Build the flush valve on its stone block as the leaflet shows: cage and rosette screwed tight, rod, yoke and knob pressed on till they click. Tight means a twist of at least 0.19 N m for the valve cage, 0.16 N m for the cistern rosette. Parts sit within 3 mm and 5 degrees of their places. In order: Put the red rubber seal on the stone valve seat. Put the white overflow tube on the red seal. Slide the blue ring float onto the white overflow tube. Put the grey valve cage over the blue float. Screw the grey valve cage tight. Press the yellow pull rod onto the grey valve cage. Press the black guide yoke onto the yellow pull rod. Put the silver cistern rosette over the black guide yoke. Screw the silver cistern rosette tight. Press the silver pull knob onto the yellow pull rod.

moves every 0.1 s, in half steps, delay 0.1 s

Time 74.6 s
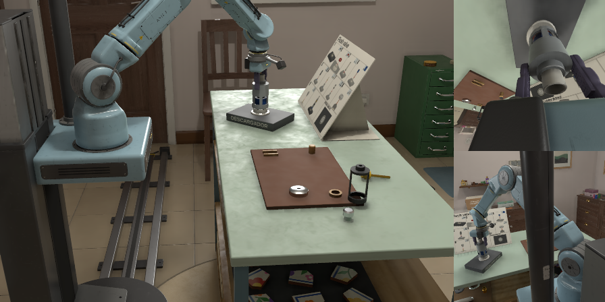C523 R527623677501600500542500591057e477526632

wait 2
R500502500
R498504499
R498506499
R500506500
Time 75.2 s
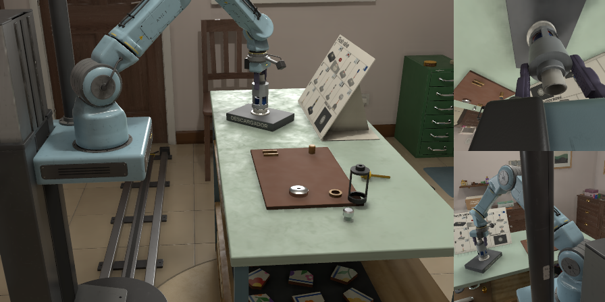C523 R527624677500600500542500591057e477526632

R502508501
R502510501
R500500500
hold
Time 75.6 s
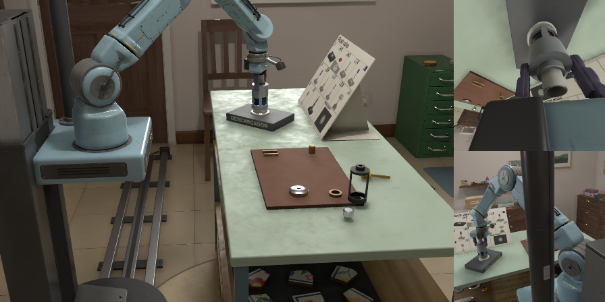C523 R527624677501600500542500591057e477526632

hold
hold
hold
hold
R502496501
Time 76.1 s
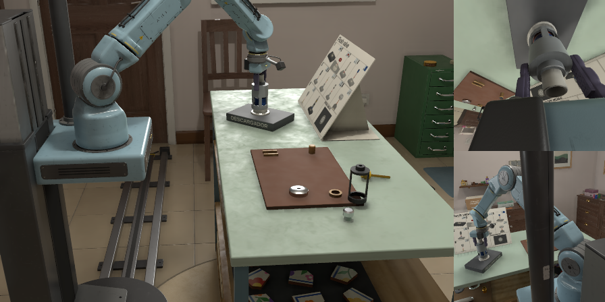C523 R527624677500600500542500591057e477526632

R502492501
R504494499
R505498497
hold
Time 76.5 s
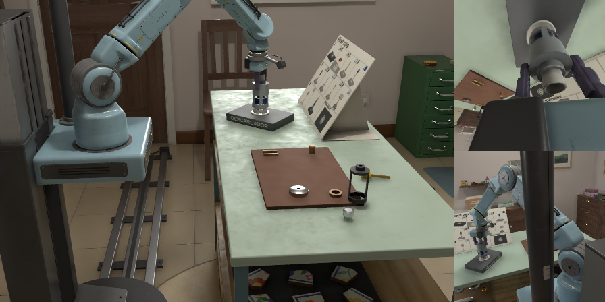C523 R528623677501600500542500591057e477526631

hold
hold
hold
R500502500499498502500
R501506498
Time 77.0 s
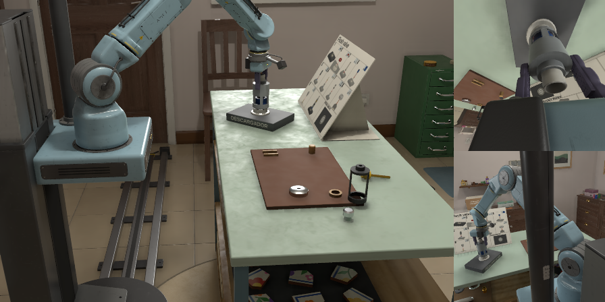C523 R528623677500600500541500591057e477527631

R503508499
R500508500
R499508502
R500510500
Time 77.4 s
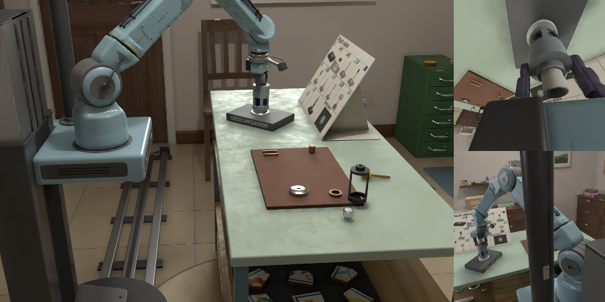C523 R528625677500600500541500591057e478528632

R500510500
R500510500
R500508500
R500500500
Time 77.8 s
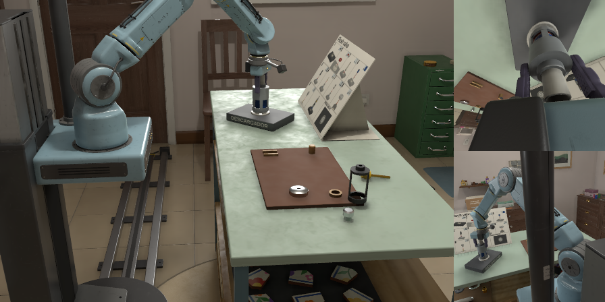C523 R528626677500600500541501591057e479528632

hold
hold
hold
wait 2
R497500501500520500500
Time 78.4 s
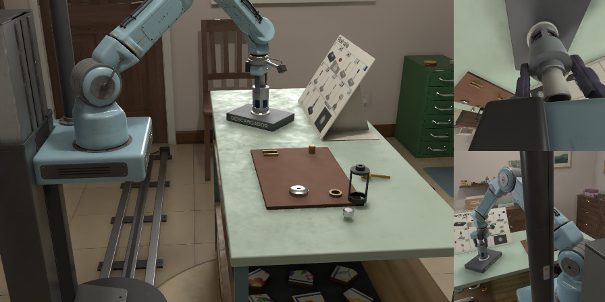C523 R528626677500600500542501591057e479528632

R492500504500542500500
R488502511500568500500
R485502516500592500500
R487502521500602500500
